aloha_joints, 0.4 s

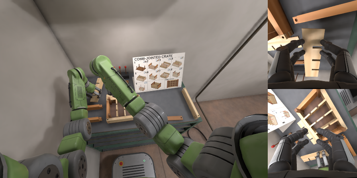R joints -37 9 80 19 111 142 12, 504 52 225, 10 -19 -98, -81 56 -19, 22, tips 19 -19 147, 18 19 147, -18 19 146, -18 -19 146. L joints 9 11 37 58 142 128 25, 584 244 95, 9 -12 -99, 21 97 -10, 42, tips 18 29 145, 18 -29 146, -18 -29 146, -18 31 146. Torso joints 837. Base. Head -6 54. Camera 106 -6 794, 58 -6 -81, -11 -99 0
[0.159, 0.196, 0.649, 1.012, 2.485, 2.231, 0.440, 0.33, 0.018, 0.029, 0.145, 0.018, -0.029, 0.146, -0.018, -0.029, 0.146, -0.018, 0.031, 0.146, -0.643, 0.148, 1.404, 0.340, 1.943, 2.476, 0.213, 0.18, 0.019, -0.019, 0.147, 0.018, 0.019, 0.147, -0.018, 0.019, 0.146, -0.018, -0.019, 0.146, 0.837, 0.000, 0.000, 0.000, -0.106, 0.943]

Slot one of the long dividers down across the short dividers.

[0.183, 0.162, 0.727, 1.013, 2.575, 2.333, 0.119, 0.21, 0.018, 0.007, 0.138, 0.018, 0.004, 0.133, -0.018, 0.005, 0.133, -0.018, -0.004, 0.133, -0.730, 0.090, 1.421, 0.360, 1.865, 2.335, 0.110, 0.18, 0.019, -0.019, 0.147, 0.018, 0.019, 0.147, -0.018, 0.019, 0.146, -0.018, -0.019, 0.146, 0.837, 0.000, 0.000, 0.001, -0.104, 0.943]
